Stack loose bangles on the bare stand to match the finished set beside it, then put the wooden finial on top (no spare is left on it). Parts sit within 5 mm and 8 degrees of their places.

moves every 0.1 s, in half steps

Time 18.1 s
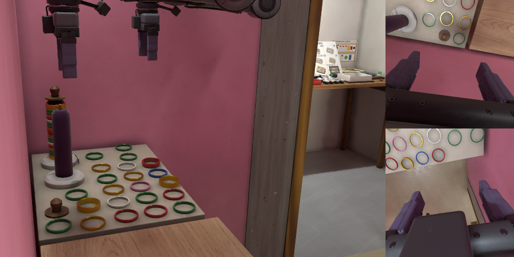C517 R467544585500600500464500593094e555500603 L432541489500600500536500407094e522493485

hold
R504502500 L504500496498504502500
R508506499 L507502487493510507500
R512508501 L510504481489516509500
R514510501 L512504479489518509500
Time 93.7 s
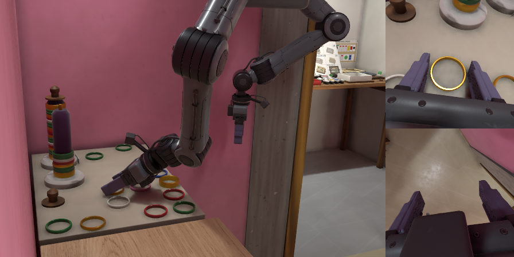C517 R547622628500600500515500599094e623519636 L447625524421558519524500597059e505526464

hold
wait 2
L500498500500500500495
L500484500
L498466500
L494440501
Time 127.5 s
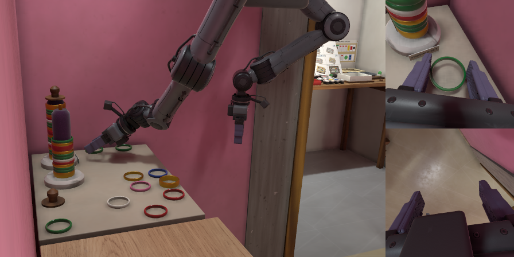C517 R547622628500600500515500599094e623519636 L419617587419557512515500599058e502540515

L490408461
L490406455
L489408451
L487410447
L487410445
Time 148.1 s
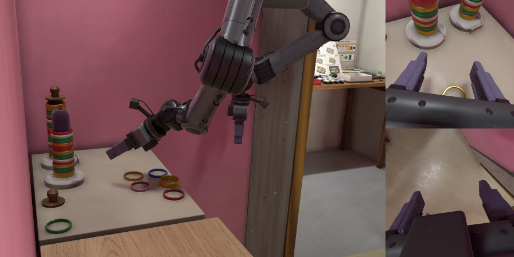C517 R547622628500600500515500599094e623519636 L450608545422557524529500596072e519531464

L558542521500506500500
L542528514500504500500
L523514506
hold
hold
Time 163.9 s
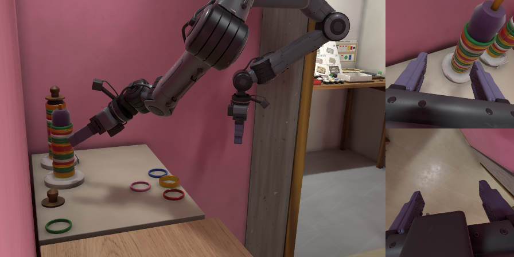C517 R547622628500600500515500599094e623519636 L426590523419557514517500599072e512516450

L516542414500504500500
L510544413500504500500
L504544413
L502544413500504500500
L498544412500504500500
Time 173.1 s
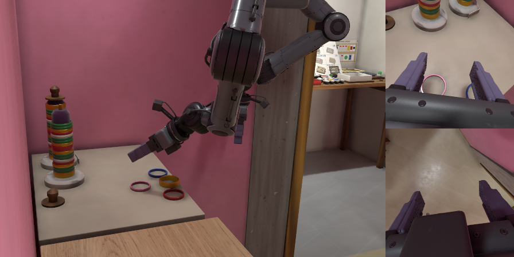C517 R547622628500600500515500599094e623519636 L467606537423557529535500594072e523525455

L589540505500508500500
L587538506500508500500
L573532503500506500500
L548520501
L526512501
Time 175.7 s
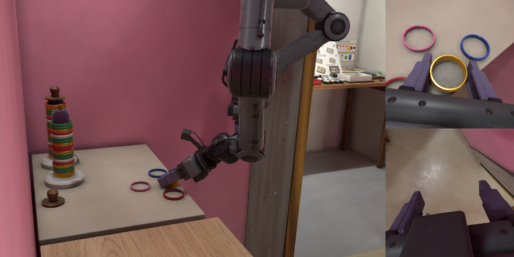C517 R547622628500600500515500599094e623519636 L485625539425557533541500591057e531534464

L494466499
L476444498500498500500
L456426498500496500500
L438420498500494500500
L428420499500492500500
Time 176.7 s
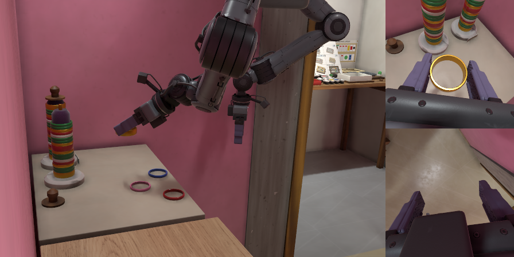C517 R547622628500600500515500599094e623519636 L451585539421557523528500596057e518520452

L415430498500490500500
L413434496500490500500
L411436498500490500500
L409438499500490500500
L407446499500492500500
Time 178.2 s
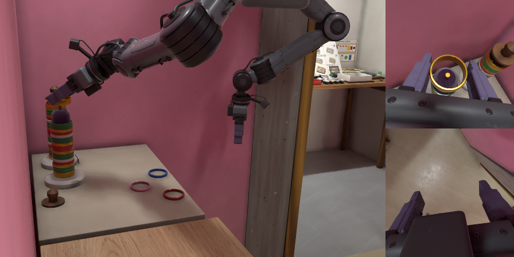C517 R547622628500600500515500599094e623519636 L409568538419557512515500599057e500516457

L500546502
L500554500
L500548500
L500534500
L502518498
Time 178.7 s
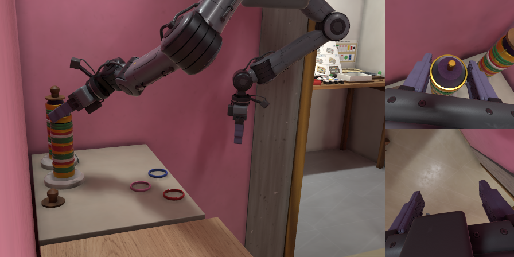C517 R547622628500600500515500599094e623519636 L409580538419557512515500599057e501520460

L502504500
L500500500500500498500
hold
hold
L500498500500500500515
hold
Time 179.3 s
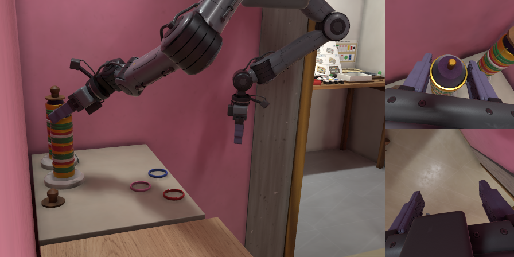C517 R547622628500600500515500599094e623519636 L409580538419558512515500599057e501520460

hold
hold
hold
hold
hold
hold
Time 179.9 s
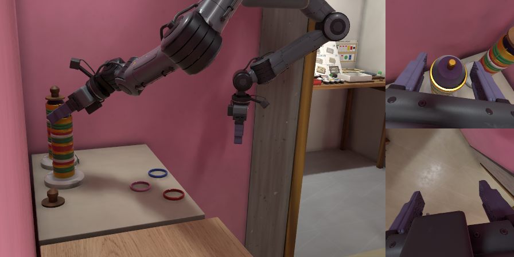C517 R547622628500600500515500599094e623519636 L409580538419558512515500599072e501520460

L502500500
L512498497
L527494493
L549492485
L562498472500498500500
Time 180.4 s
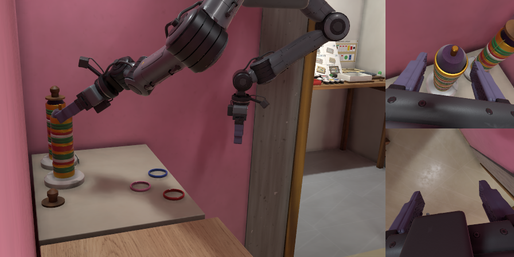C517 R547622628500600500515500599094e623519636 L417578535419558512515500599072e503518457

L557516450500494500500
L544534433500492502471
L527548425500492502500
L512556420500492500500
L500560422500490500500
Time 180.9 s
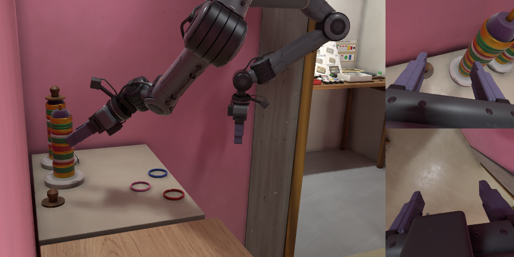C517 R547622628500600500515500599094e623519636 L425590516418557506507500600067e511514449

L495562422500490500500
L491562425500490500500
L487562425500492498500
L485562431500492498500
L486556437498492500500
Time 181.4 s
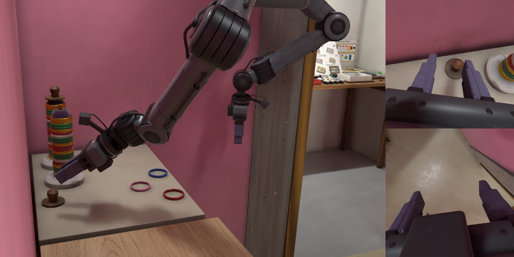C517 R547622628500600500515500599094e623519636 L422608495418557499499500600043e514516450

L490542455
L493526473
L497510486
hold
L500500500
hold
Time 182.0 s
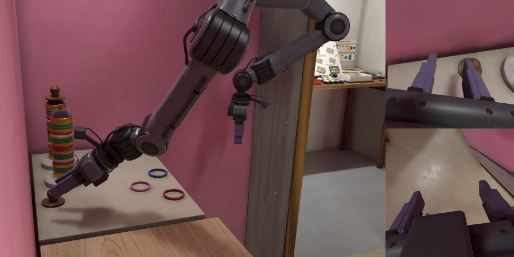C517 R547622628500600500515500599094e623519636 L421613490418557498498500600043e514518451

L498500502
L493500513500498500500
L487500527500496500500
L478500546502492500500
L473500557500488500500
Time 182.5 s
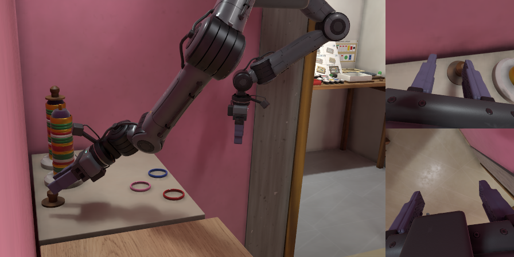C517 R547622628500600500515500599094e623519636 L417613497418557495493500600043e512521455

L479500548500490500500
L487500531500494500500
L493500513
hold
hold
hold
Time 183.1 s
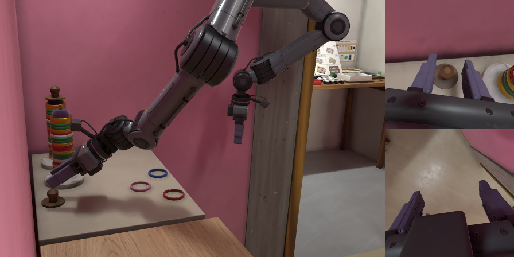C517 R547622628500600500515500599094e623519636 L414613503419557491489500599043e509526461

L498510498
L492522499
L490536501
L492544499
L496536500
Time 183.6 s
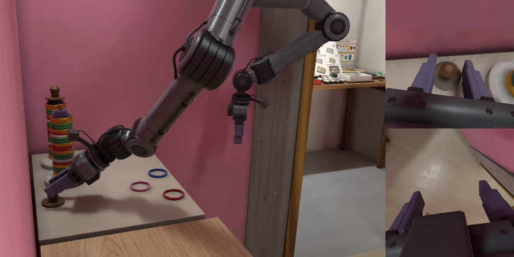C517 R547622628500600500515500599094e623519636 L412620503419557491489500599043e508529467

L500522500
L500510500
hold
hold
L500498498500500500479
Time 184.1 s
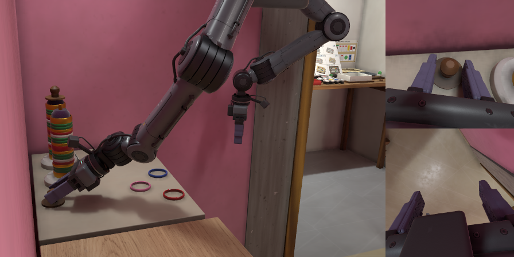C517 R547622628500600500515500599094e623519636 L412623503419557491490500599043e508531469

hold
L500500500
hold
hold
hold
L500498500
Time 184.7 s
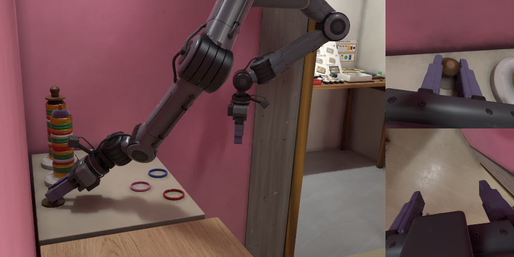C517 R547622628500600500515500599094e623519636 L412623503419557491490500599027e508531469

L500486500500500500495
L502468500
L511444507500502500500
L522426516500506500500
L531418525500508500500
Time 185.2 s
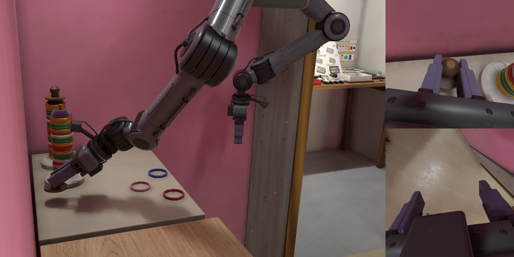C517 R547622628500600500515500599094e623519636 L415611505418557493492500600027e509525460

L537416533500510500500
L540414538500512500500
L536414543500514500500
L533416547500514500500e497462470
L527416550500514502500
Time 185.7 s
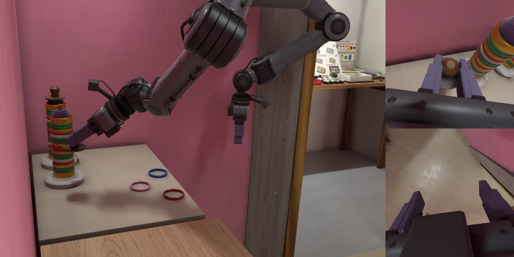C517 R547622628500600500515500599094e623519636 L425587516418558502503500600027e511514449

L517416555500514502500
L508418558500512500500
L490426559500510500500
L477436558500510500500
L476454546
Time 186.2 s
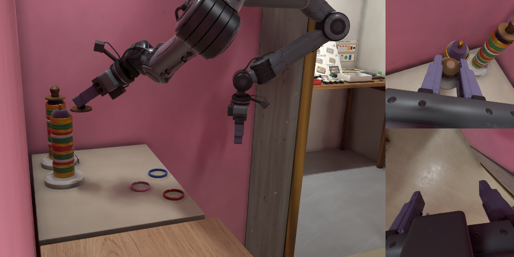C517 R547622628500600500515500599094e623519636 L425566532419557511514501599027e507510448

L483474528
L491488513
hold
hold
hold
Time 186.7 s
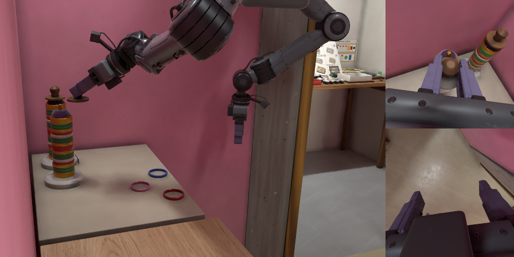C517 R547622628500600500515500599094e623519636 L423562536419557512515500599027e505511450

L486502501
L472502505
L461502508
L456504506
L460504504
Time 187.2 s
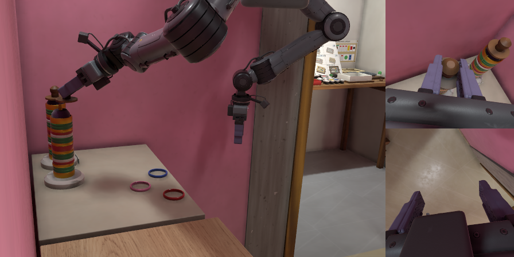C517 R547622628500600500515500599094e623519636 L414563537419557512515500599027e502513453

L470506505
L482508504
L490508503
L496508500
L500508498
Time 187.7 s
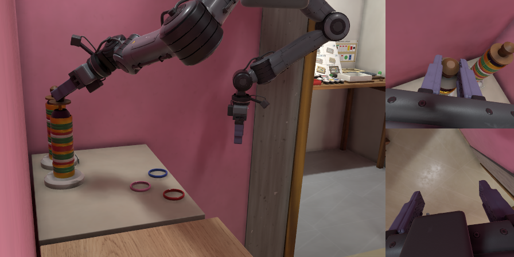C517 R547622628500600500515500599094e623519636 L410565538419557512515500599027e501514456

L500512500
L500514500
L500508500
hold
hold
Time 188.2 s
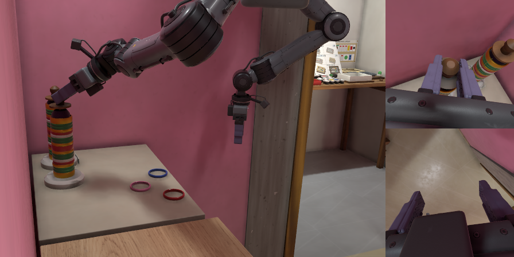C517 R547622628500600500515500599094e623519636 L410567538419557512515500599027e501515456

L500508500
L500514500
L500512500
L500506500502500500523
hold
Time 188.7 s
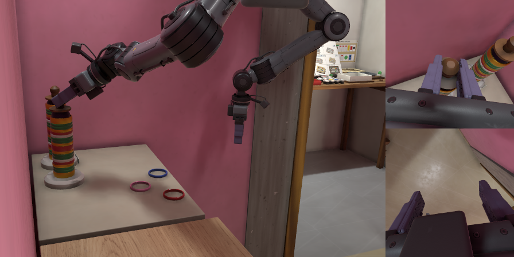C517 R547622628500600500515500599094e623519636 L410570538419557513515500599027e501516457

hold
hold
hold
hold
L504500500
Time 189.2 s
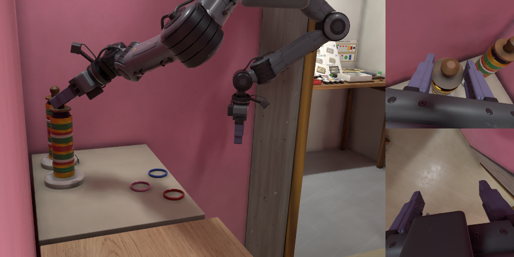C517 R547622628500600500515500599094e623519636 L410569538419557513515500599050e501516456

L516496498
L532492495
L555484491
L577474489
L587472486
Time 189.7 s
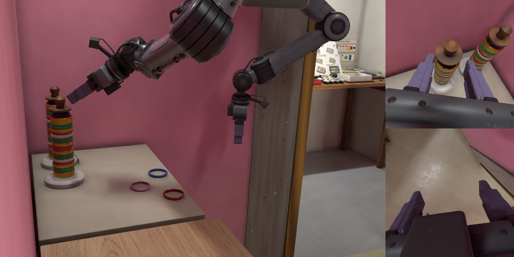C517 R547622628500600500515500599094e623519636 L425565535419557513515499599050e505512451

L585474486
L563480490
L538488494
L516494498
L504498500
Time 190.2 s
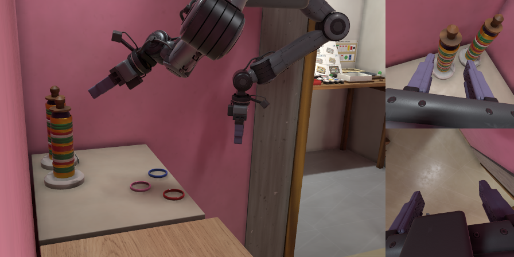C517 R547622628500600500515500599094e623519636 L437561533419557513515499599050e510510447

hold
hold
L500500500
hold
hold
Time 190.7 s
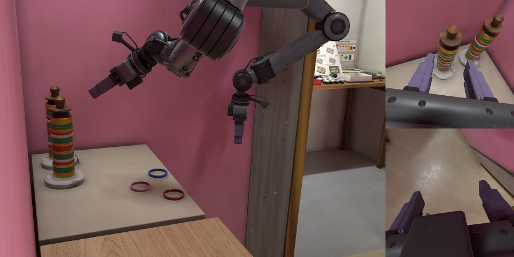C517 R547622628500600500515500599094e623519636 L437561533419557513515500599050e510511447

hold
hold
hold
hold
hold
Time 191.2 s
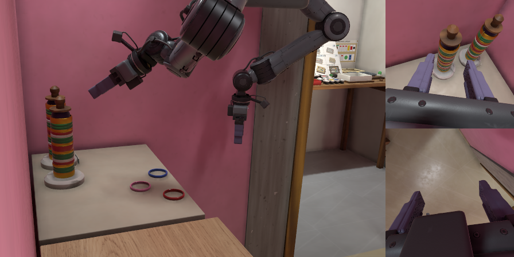C517 R547622628500600500515500599094e623519636 L437561533419557513515500599050e510511447

done
